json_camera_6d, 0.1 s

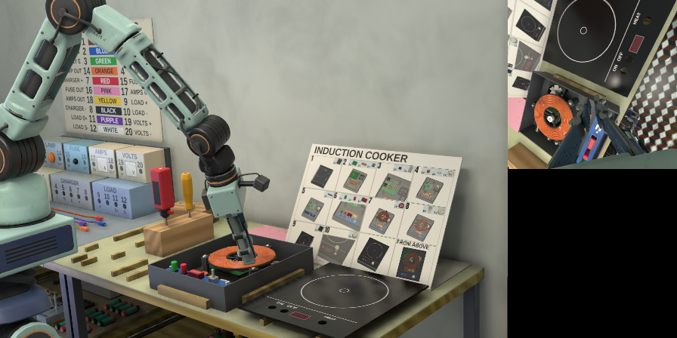R -13 178 1530, 27 86 43, -7 46 -88, 10. Base. Camera 613, -7 -98 -21
{"arm": {"position": [-0.013, 0.178, 1.530], "rotation": [0.961, -0.208, -0.183, -0.069, 0.461, -0.885], "gripper": 0.010}, "base": [0.000, 0.000, 0.000]}

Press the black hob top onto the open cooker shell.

{"arm": {"position": [-0.007, 0.193, 1.484], "rotation": [0.906, -0.174, -0.387, -0.203, 0.622, -0.756], "gripper": 0.010}, "base": [0.000, 0.000, 0.000]}
